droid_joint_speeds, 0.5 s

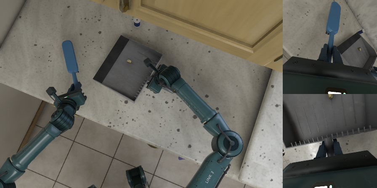R joints 82 63 -86 82 -87 70 -20, 548 -383 71, 25 19 -95, 60 -80 0, 22. L joints 84 8 -88 74 -132 55 76, 636 -80 124, 66 -31 -68, -14 -94 30, 18. Torso joints 333. Camera 323 -230 1149, 17 -8 -98, -39 -92 1

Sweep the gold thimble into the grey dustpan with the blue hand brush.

[-0.09, 0.56, 0.05, 0.18, -0.02, -0.08, 0.22, 1.00, -0.04, -0.44, -0.03, -0.33, -0.26, 0.30, 0.48, 1.00, 0.000]
